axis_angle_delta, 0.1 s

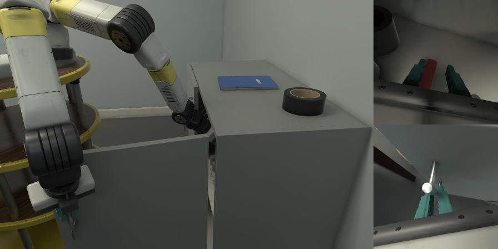R 588 -111 672, -46 11 -88, 23 97 0, 12. L 624 543 557, 48 58 -66, 76 -65 -1, 46. Camera 1101 -267 1114, -60 67 -44, 75 66 -2

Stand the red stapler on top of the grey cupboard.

right position: 0.2 0.3 0.2; rotation: -0.54 -0.73 -0.43 0.4; gripper: 0.0
left position: -0.4 0.9 -0.7; rotation: -0.55 0.75 -0.36 2.8
